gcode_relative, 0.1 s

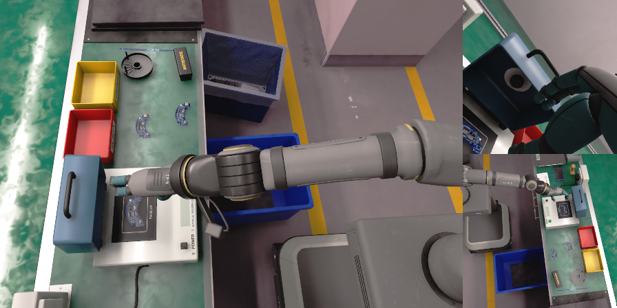R 220 622 197, 17 28 -95, 5 96 29, 54, tips 13 5 105, 18 71 105, 3 72 105. Camera 48 527 745, 40 -11 -91, -7 -99 9

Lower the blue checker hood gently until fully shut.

G91 G1 X-1.8 Y1.8 Z14.6 A2.3 B-2.4 C-1.4 S49.6
M100 (thumb) 0.6 3.4 0.3
